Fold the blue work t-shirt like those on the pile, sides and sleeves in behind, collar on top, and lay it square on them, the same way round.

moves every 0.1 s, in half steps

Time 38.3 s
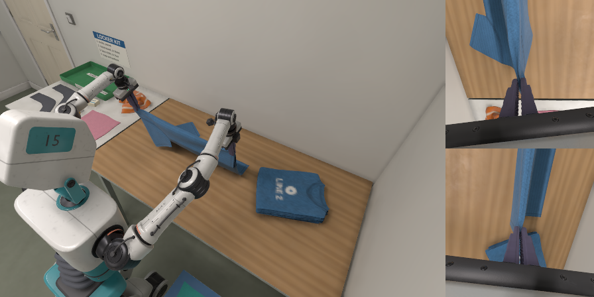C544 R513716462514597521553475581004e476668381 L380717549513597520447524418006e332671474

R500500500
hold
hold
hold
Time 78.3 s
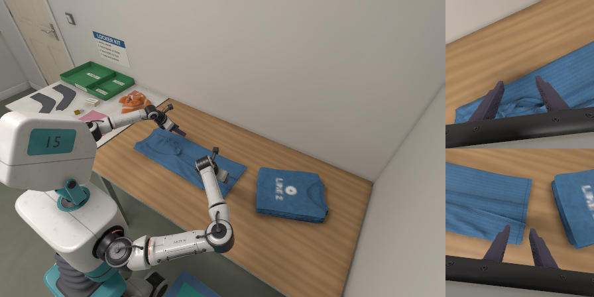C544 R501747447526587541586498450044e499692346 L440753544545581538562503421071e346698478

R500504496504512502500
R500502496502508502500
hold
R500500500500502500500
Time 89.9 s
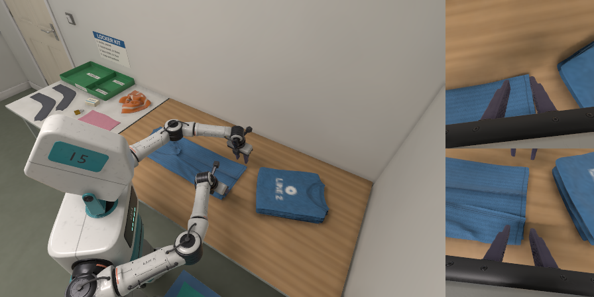C544 R503765446530584545583500444044e473702341 L532764494517595525583500444044e445698480

R500532500 L523540490498496500500
R500536500 L508542499
R500530500 L502532502500500498500
R498520500 L502522500
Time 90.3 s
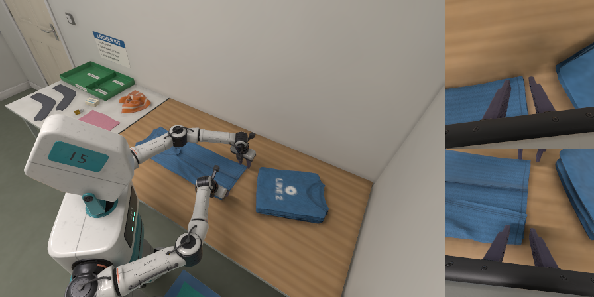C544 R503771446530584545583500444044e473706341 L534772493516596524584500445041e449702476

R500510500
L500504500
R500500500500500498500
hold
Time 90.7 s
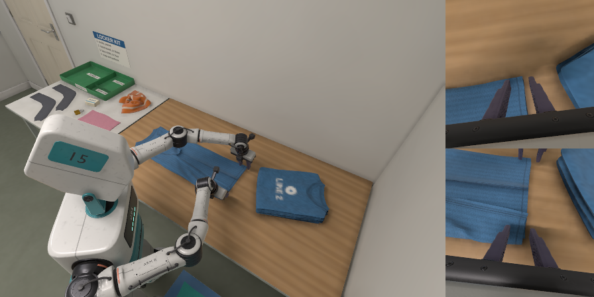C544 R503773446530584545583500444044e473707342 L535774493516596524584500445041e449703476

hold
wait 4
L502500500
hold
hold
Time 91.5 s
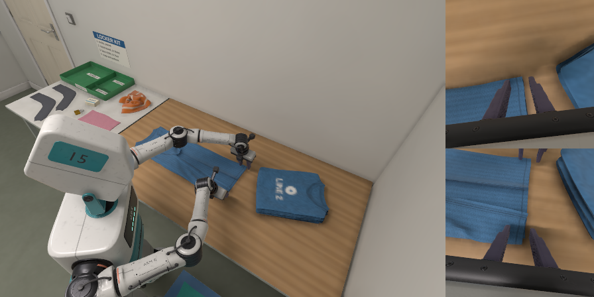C544 R503773446531584545583499444044e473707341 L535774493516596524584500445041e449703476

hold
R500504500502500502500 L500504500
R500508500 L498508500502500502500
R500512500502500502500 L498512502502500504500
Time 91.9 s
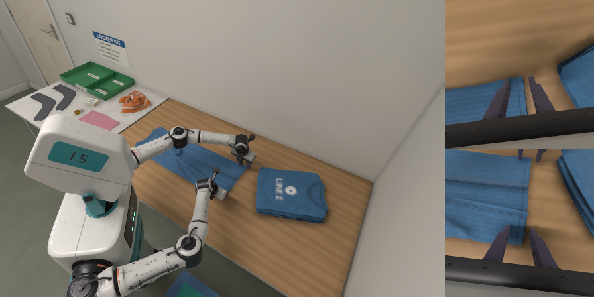C544 R503774446530584545583501444044e473707341 L535775493516596525584500445041e449703476

R498516500502500504500 L498516502504500504500
R496520500504500504500 L496518500504500504500
R496518500 L496518500504500504500
R498514500502500502500 L498514500
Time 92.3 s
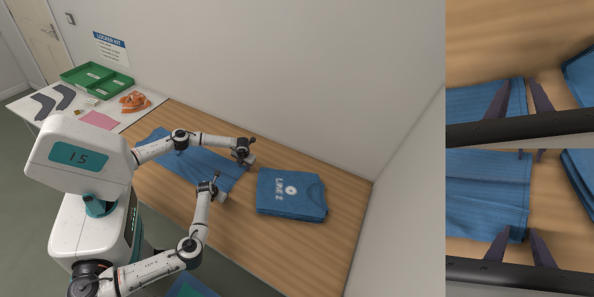C544 R502778446528584547583504444044e473710340 L534779493512595527584505445041e451705473

R498508500 L498510500502500502500
R500506500
R500506500500500502500
hold
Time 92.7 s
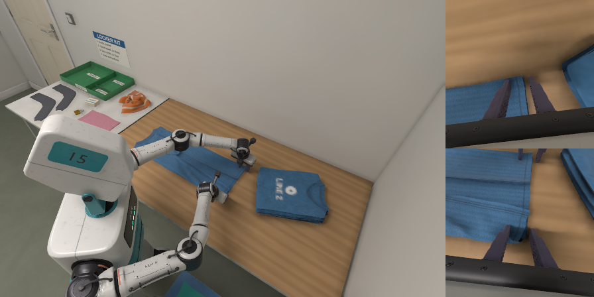C544 R502778446527584548583506444044e473711340 L534779493512595528584506445041e451706473

L500504500
R500504500498500500493 L500504500500500500496
R498504502 L498504502
R496504502500500500488 L496504504500500500490
R494504503 L493504505
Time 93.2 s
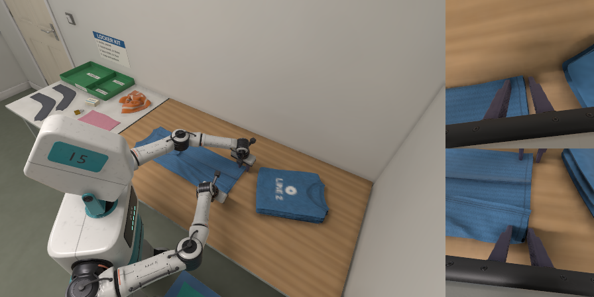C544 R502778446526584548583506444034e473711340 L534779493512595528584506445040e451705473

R496506502498500500494 L496504504498500500495
R494504503 L495506506
R496506504498500500495 L496506504500500500494
R496506504 L493504505
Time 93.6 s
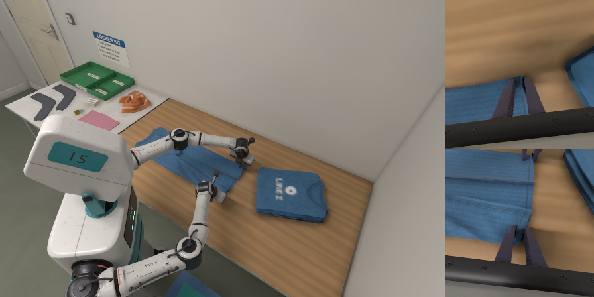C544 R500778447527584548583506444021e473711341 L533779494512595528584506445021e450705475

R496506502498500500495 L495506506500500500494
R494506503 L495506506
R494506503498500500495 L496506504498500500495
R494506503 L493506505
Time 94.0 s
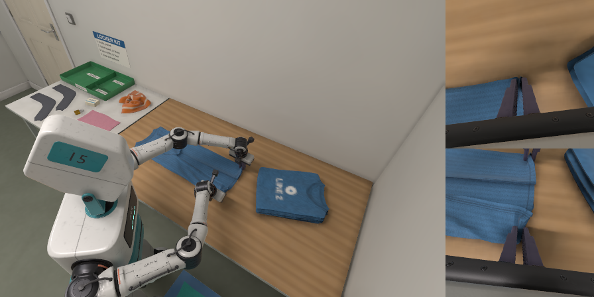C544 R499778447527584548583505444012e473711341 L531779495512595528584505445010e449705476

R494506503500500500496 L493506505500500502497
R494506503 L493506505
R496506504 L495506506
R496506504498500502500
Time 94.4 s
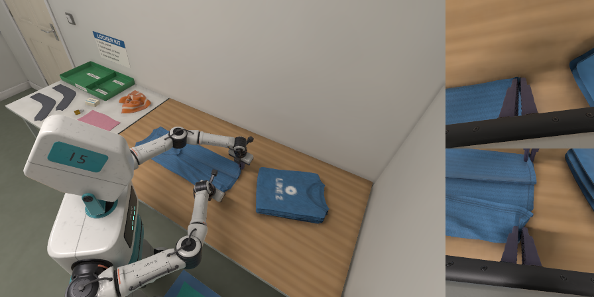C544 R499778448527583548583505444009e473711342 L530779495511595528583506445006e448705477

R496506502
hold
hold
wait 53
R498502500 L498502502500500500500
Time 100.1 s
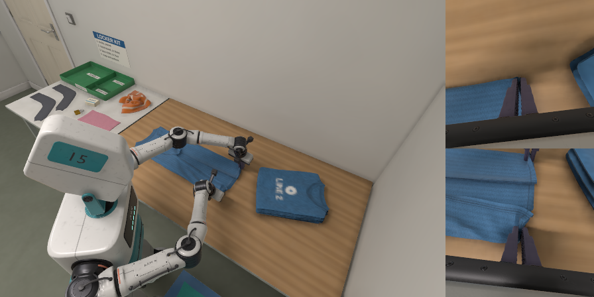C544 R498778448527584548583505444009e472711342 L530779495511595528583506445006e448705477

R498496500498500500500 L500496502498500498500
R500484500498500498500 L502484502498500498495
R500472500498500496500 L502470500498500496500
R504464496496500496500 L504460496496502496500
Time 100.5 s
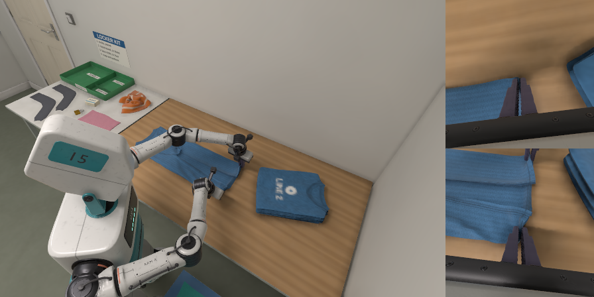C544 R498775448528584547583503444007e473708342 L530775495513595527584504445006e447703479

R507458495496500496500 L508454497496502496500
R511454493496500496500 L513452493497500494500
R515450490496498496500 L515448490497500494500
R522448484496498496500 L520448486499498494500
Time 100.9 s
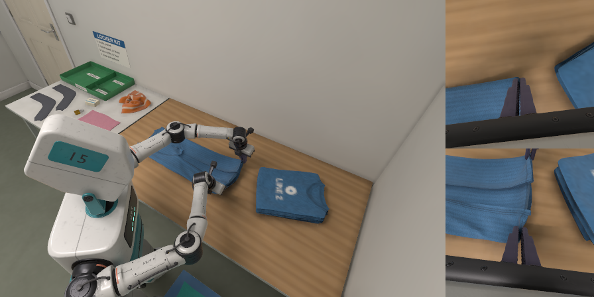C544 R501763446531584545583498445007e473702341 L533763494518595524583498444004e446699480

R530448481 L524448482499498494500
R535452478498498498500 L526452483499498494500
R535456476496498496500 L528456483499498492500
R537460476495496493500 L528462481497496488500
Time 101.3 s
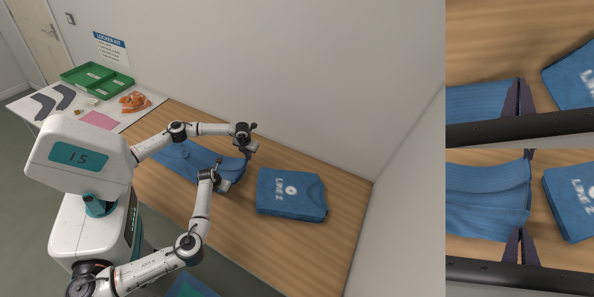C544 R508753441533584543584495446007e475697338 L539753490523595523584493446004e449695476

R539464476495496491500 L530464481496494485500
R545466475493496489500 L530466481494494483500
R545468473493494489500 L530468479494494483500
R547470471495494489500 L532470481494494483500
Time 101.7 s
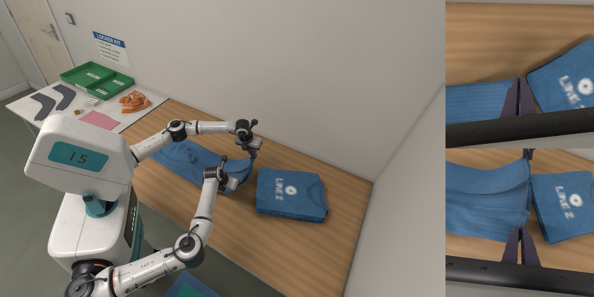C544 R518745435537583541585486450007e475692335 L546746485533592520585480451004e449693475

R550474469495496489500 L532472479492494483500
R549478471493496489500 L532478479494494483500
R549482471493496489500 L532482479494494483500
R552486469493494489500 L535486478492494485500
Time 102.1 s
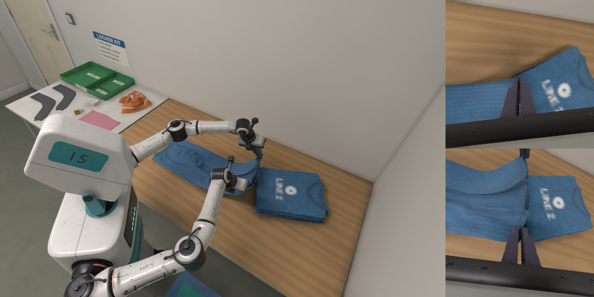C544 R529741428543582538586477454007e476690332 L553741481543589517584468456004e449692475

R551490471493494489500 L532492479492494485500
R551494473493494487500 L532494481492494485500
R551494473494494485500 L532494483492492483500
R553494473493494487500 L532494481492492483500
